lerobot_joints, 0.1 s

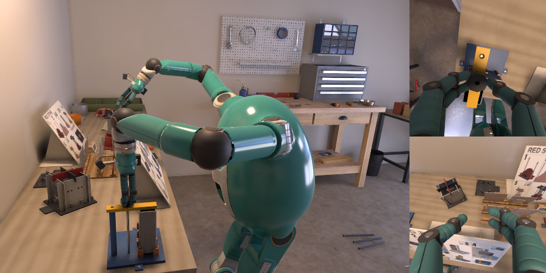R joints 76 110 -48 114 -82 60 -67, 491 -395 1149, 63 11 -77, 17 -99 0, 38, tips 0 -28 146, 12 27 147, -12 27 147. L joints 95 66 -72 102 -81 90 -24, 473 207 1001, 0 0 -100, 15 -99 0, 27, tips 0 24 145, 12 -21 146, -12 -21 146. Torso joints 470. Base. Camera 463 1099 1463, -23 -93 -29, -97 23 4
{"right_j1.pos": 75.7, "right_j2.pos": 109.6, "right_j3.pos": -47.8, "right_j4.pos": 114.4, "right_j5.pos": -81.5, "right_j6.pos": 59.7, "right_j7.pos": -66.6, "right_grip.pos": 30, "right_thumb_x.pos": 0.0, "right_thumb_y.pos": -27.8, "right_thumb_z.pos": 145.5, "right_index_x.pos": 11.5, "right_index_y.pos": 26.8, "right_index_z.pos": 146.6, "right_middle_x.pos": -11.5, "right_middle_y.pos": 26.9, "right_middle_z.pos": 146.6, "left_j1.pos": 95.3, "left_j2.pos": 66.1, "left_j3.pos": -71.8, "left_j4.pos": 102.3, "left_j5.pos": -81.4, "left_j6.pos": 90.1, "left_j7.pos": -24.4, "left_grip.pos": 22, "left_thumb_x.pos": 0.0, "left_thumb_y.pos": 23.7, "left_thumb_z.pos": 144.9, "left_index_x.pos": 11.5, "left_index_y.pos": -20.9, "left_index_z.pos": 145.5, "left_middle_x.pos": -11.5, "left_middle_y.pos": -20.6, "left_middle_z.pos": 145.7, "t1.pos": 469.7, "forward.pos": 0.0, "left.pos": 0.0, "turn_left.pos": 0.0}

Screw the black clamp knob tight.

{"right_j1.pos": 75.7, "right_j2.pos": 109.3, "right_j3.pos": -47.8, "right_j4.pos": 114.3, "right_j5.pos": -81.7, "right_j6.pos": 59.9, "right_j7.pos": -66.6, "right_grip.pos": 30, "right_thumb_x.pos": 0.0, "right_thumb_y.pos": -27.9, "right_thumb_z.pos": 145.5, "right_index_x.pos": 11.5, "right_index_y.pos": 26.9, "right_index_z.pos": 146.5, "right_middle_x.pos": -11.5, "right_middle_y.pos": 27.0, "right_middle_z.pos": 146.6, "left_j1.pos": 94.7, "left_j2.pos": 66.1, "left_j3.pos": -70.9, "left_j4.pos": 102.3, "left_j5.pos": -82.2, "left_j6.pos": 90.7, "left_j7.pos": -39.1, "left_grip.pos": 9, "left_thumb_x.pos": 0.0, "left_thumb_y.pos": -3.2, "left_thumb_z.pos": 133.0, "left_index_x.pos": 11.5, "left_index_y.pos": -1.8, "left_index_z.pos": 138.6, "left_middle_x.pos": -11.5, "left_middle_y.pos": -0.6, "left_middle_z.pos": 137.9, "t1.pos": 469.7, "forward.pos": -0.2, "left.pos": 0.1, "turn_left.pos": 0.0}
